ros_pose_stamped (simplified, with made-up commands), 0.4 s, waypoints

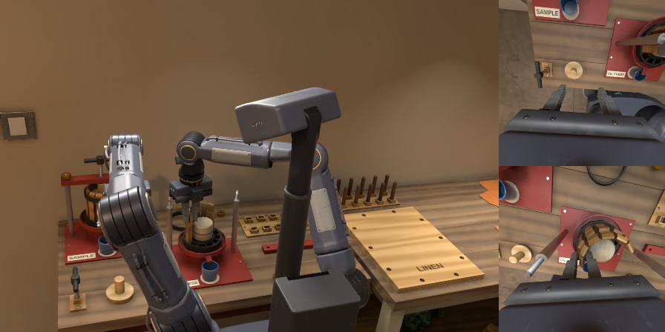R 420 106 159, 0 0 -100, 26 -97 0, 17. L 331 285 211, 0 0 -100, -1 -100 0, 62. Base. Camera -809 387 988, 83 -30 -46, -31 -95 7
right_pose: {position: {x: 0.4196, y: 0.1062, z: 0.1589}, orientation: {x: -0.991, y: -0.131, z: 0.002, w: 0.002}}
right_gripper: {position: 0.0169}
left_pose: {position: {x: 0.3309, y: 0.2852, z: 0.2115}, orientation: {x: 1.000, y: -0.005, z: -0.002, w: 0.001}}
left_gripper: {position: 0.0617}
base: {forward: 0.0000, left: 0.0000, turn_left: 0.000}

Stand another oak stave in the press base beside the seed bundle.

right_pose: {position: {x: 0.4241, y: 0.0985, z: 0.1969}, orientation: {x: -0.991, y: -0.130, z: -0.001, w: 0.002}}
left_pose: {position: {x: 0.3310, y: 0.2845, z: 0.2117}, orientation: {x: 1.000, y: -0.005, z: -0.002, w: 0.000}}
base: {forward: 0.0005, left: -0.0001, turn_left: 0.001}
